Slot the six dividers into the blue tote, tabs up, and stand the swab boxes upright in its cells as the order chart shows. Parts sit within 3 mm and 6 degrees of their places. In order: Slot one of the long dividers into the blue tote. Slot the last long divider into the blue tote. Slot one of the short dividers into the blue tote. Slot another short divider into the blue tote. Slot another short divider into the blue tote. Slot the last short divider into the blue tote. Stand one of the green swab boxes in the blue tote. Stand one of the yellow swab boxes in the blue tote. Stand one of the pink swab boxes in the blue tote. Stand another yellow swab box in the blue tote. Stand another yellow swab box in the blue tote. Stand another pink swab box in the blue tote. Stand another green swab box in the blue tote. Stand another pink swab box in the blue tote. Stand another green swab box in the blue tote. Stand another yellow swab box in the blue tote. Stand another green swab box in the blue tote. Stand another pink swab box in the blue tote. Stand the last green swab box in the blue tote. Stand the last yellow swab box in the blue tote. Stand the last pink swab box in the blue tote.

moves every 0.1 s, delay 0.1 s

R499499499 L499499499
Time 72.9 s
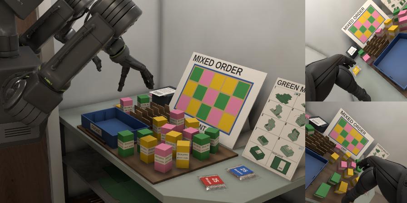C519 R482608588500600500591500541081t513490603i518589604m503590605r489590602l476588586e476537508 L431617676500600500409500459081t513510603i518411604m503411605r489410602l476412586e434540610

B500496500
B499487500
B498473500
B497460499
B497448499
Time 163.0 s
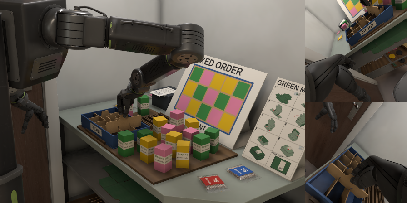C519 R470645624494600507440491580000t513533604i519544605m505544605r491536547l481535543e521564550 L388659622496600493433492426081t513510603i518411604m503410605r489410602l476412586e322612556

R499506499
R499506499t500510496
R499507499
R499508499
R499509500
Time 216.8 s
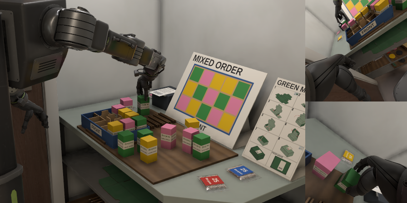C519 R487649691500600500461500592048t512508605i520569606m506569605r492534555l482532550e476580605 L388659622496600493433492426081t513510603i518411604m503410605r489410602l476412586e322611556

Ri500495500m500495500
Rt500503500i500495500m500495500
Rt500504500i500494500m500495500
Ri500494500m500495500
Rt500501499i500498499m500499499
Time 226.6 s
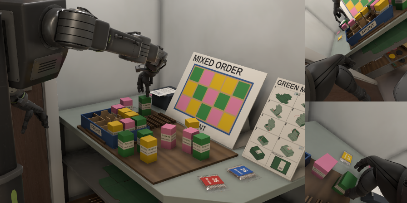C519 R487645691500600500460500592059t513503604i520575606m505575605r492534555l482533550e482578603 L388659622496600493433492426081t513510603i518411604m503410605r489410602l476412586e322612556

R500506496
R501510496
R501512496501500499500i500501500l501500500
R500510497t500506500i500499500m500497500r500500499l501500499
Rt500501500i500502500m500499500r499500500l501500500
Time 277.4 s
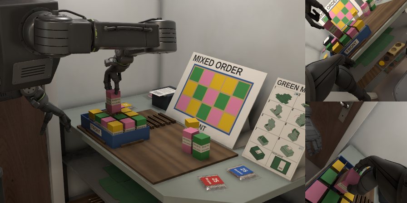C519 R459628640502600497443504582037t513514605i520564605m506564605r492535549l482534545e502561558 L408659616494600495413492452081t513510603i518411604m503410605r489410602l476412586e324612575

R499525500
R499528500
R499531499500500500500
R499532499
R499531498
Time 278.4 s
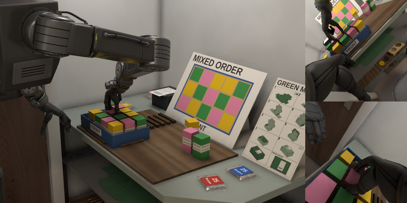C519 R459648640502600497443504582037t513514605i520564605m506564605r491535549l482534545e498574560 L408659616494600495413492452081t513510603i518411604m503410605r489410602l476412586e324612575

hold
R499500499
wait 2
R499500500t500503500i500499500m500499500
Rt500501500i500500501m500499500
R499499500t500499500i500501500m500501500
Rt500499500i500502500m500502500
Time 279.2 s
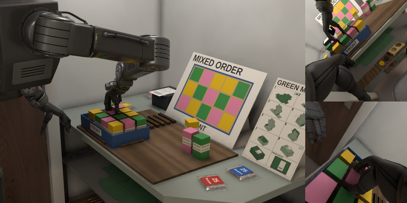C519 R459648640502600497443504582039t513513605i520565606m506564605r491535549l482534545e498574561 L408659616494600495413492452081t513510603i518411604m503410605r489410602l476412586e324612575

Rt500498500i500503500m500503500
R499498499t500498500i500503500m500503500
R499491499
R501483498500502500500
R508476494500509500500
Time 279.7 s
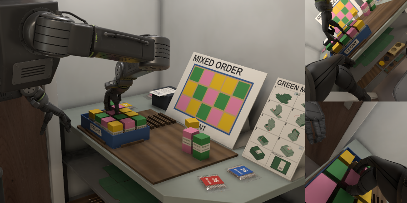C519 R459645640502600497444504583045t513511605i520568606m506568605r491535549l482534545e499572561 L408659616494600495413492452081t513510603i518411604m503410605r489410602l476412586e324612575

R517475489500516500500r500500501l500500501
R528482480501521500500r500498502l500499502
R538491474501523500500r500498503l500499503
R544497469501524500500t500501500r500498503l501499503
R547500468501525500500r500500502
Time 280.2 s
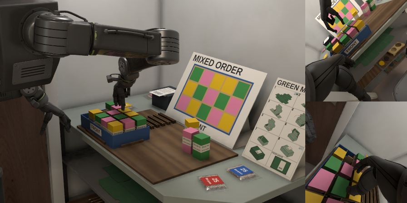C519 R471640633501600497468503595045t513510605i520568606m506568605r491533552l482533548e506567549 L408659616494600495413492452081t513510603i518411604m503410605r489410602l476412586e324612575

R547500468501525500500r500500502e515501456
R547501468500525500500l500500501
R546501468500524500500l500500501
R546501468500524500500r500501501
R547501468500524499500
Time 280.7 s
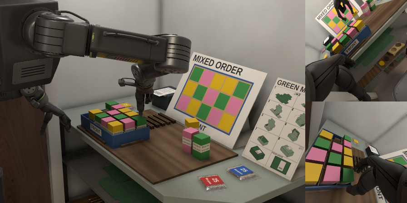C519 R492640618500600498507502600044t513511605i520568606m506568605r491533555l482533550e511568531 L408659616494600495413492452081t513510603i518411604m503410605r489410602l476412586e324612575

R547501468501525499500r500501501
R547501468501525499500e502500465
R546500468501524500500
R546500468500524500500
R546500468500524500500
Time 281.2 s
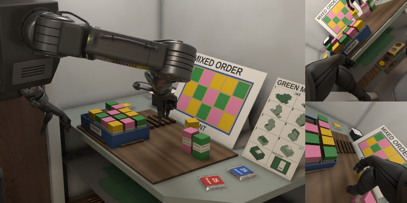C519 R510641606499600499537501593044t513511605i520568606m506568605r492534555l482533550e512569516 L409659616494600495413492452081t513510603i518411604m503410605r489410602l476412586e324612575

R547501468500525499500
R547501469501524499500
R546503469501524499500
R545505470500524499500
R538507473500521499500e498500489
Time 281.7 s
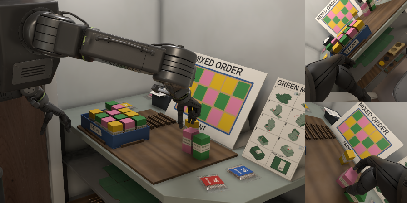C519 R531642592499600500570501572044t513511605i520568606m506568605r492534555l482533550e510570506 L409659616494600495413492452081t513510603i518411604m503410605r489410602l476412586e324612575

R531508478500518499500
R519506487
hold
R502500498500502500500
hold
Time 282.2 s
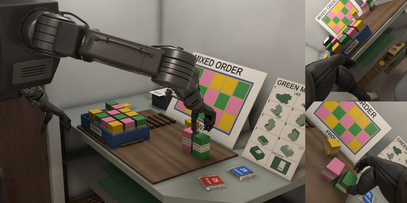C519 R538644588500600500578500562044t513511605i520568606m506568605r492534555l482533550e510570504 L409659616494600495413492452081t513510603i518411604m503410605r489410602l476412586e324612575

hold
hold
hold
hold
R498499501
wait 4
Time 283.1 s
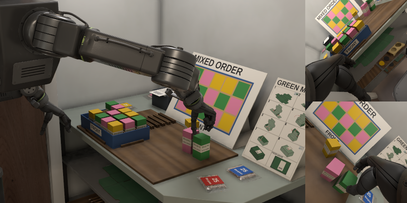C519 R538644588499600500578500562044t513511605i520568606m506568605r492534555l482533550e510570504 L409659616494600495413492452081t513510603i518411604m503410605r489410602l476412586e324612575

R499504499t500497500i500503500m500503500
R499509499
R499513499500501499500
R499513499
R500509499
hold
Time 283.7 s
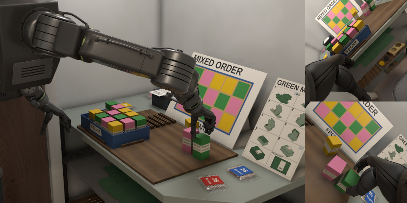C519 R538649588500600500579500561050t513508605i520571606m506571605r492534555l482533550e510572505 L409659616494600495413492452081t513510603i518411604m503410605r489410602l476412586e324612575

hold
hold
hold
R499500500t500503500i500495500m500495500
hold
R499501500499500500500t500504500m500495500
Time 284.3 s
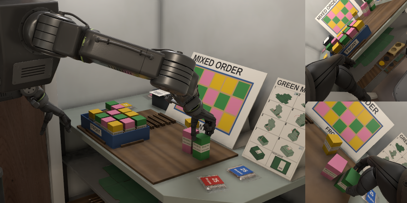C519 R538649587500600500579500561044t513510605i520567606m506567605r492534555l482533550e510573505 L409659616494600495413492452081t513510603i518411604m503410605r489410602l476412586e324612575

R499500500t500503500i500495500m500495500
Rt500504500i500495500m500495500
Rt500504500i500494500m500495500
Rt500502500i499499500m500499500
Rt500507499i499497499m500498499r500500499l500500499
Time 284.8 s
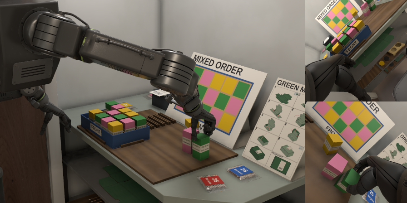C519 R538650587500600499579500561039t513512605i520563606m506563606r492534555l482533550e510573506 L409659616494600495413492452081t513510603i518411604m503410605r489410602l476412586e324612575

R499497500i499498499r500500497l501500498
R499493500t501508499i500496499m499496499
R499481500l501500498
R498467500i500495500r500500498l500500498
R498451500500498500500t500507499r500500498
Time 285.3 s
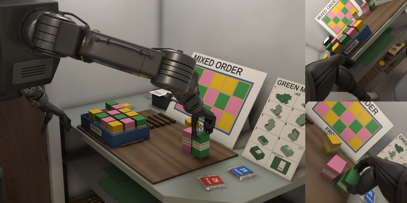C519 R538645587500600499579500561037t513513605i520563605m505563605r492534552l482533547e510571504 L409659616494600495413492452081t513510603i518411604m503410605r489410602l476412586e324612575

R497441501500496500500e503471488
R491444505500489500500e502474489
R482453512500482500500r500501499l500501499e502478495
R469471522499477500500
R458485531499476500500
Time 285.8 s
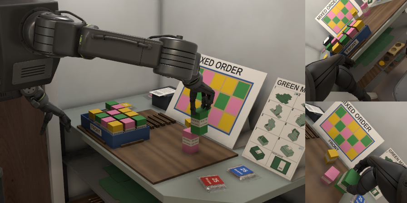C519 R532624592501600499565500576037t512513605i520562606m505562605r492535550l482534545e511561501 L409659616494600495413492452081t513510603i518411604m503410605r489410602l476412586e324612575

R449495536499475501500
R446498539499475501500
R445499538500475501500e504502533
R445500538500475500500e504499535
R445500538500475500500
